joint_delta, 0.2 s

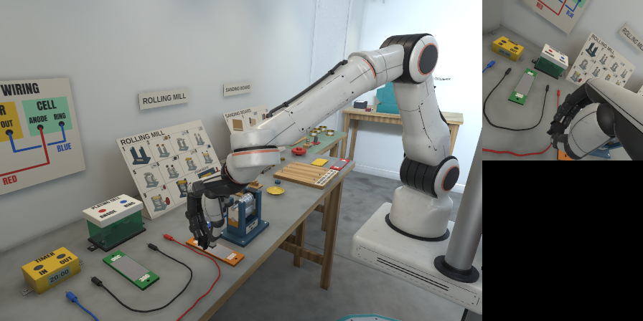R joints -69 26 92 -65 72 81, 410 538 120, 5 1 -100, 99 -16 5, 21, tips 21 41 177, 34 84 178, 9 84 178, -14 60 80, -31 59 72. Torso joints 498. Base. Camera -59 928 527, 63 -70 -33, -74 -67 0

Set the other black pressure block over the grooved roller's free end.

R511515453481641518485t501521494i498490497m499491496r500500500l501500501 B500500500
